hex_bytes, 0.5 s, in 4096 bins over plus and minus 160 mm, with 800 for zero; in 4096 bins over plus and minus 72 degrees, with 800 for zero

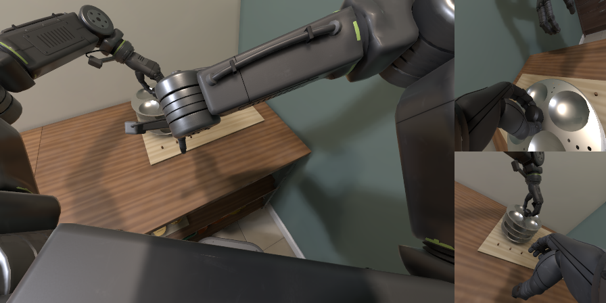R -111 318 254, -17 98 -4, -19 0 98, 64, tips 12 1 105, 18 77 105, 3 77 105, -11 78 102, -23 77 91. L -240 348 474, 0 100 0, -100 0 5, 24, tips 12 -21 104, 20 -58 105, 5 -57 105, -9 -36 47, -19 -36 43. Base. Camera 501, 0 83 55, 100 0 0

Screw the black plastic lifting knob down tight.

80180580280080080032B8008008008008008008008008008008008008008008007FF7FA7AF8048016ABA617F996386981573083380274183C800800800800800800800800800
